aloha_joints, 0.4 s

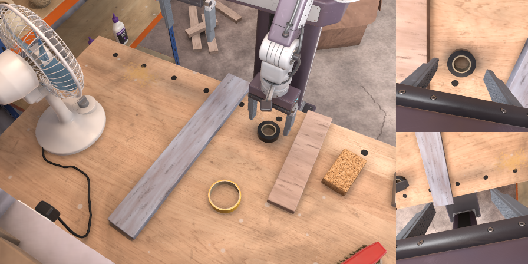R joints -16 17 103 0 60 16, 396 -92 246, 0 0 -100, 0 -100 0, 110. L joints -4 45 105 -1 30 0, 441 161 56, 0 0 -100, -7 -100 0, 90. Torso joints 753. Camera 960 320 840, -43 -34 -84, -50 86 -9
[-0.072, 0.785, 1.829, -0.010, 0.528, 0.006, 0.82, -0.277, 0.290, 1.801, 0.000, 1.052, 0.277, 1.00, 0.753]

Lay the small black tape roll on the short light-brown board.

[-0.070, 0.870, 1.810, -0.010, 0.461, 0.004, 0.82, -0.277, 0.290, 1.801, 0.000, 1.052, 0.277, 1.00, 0.753]
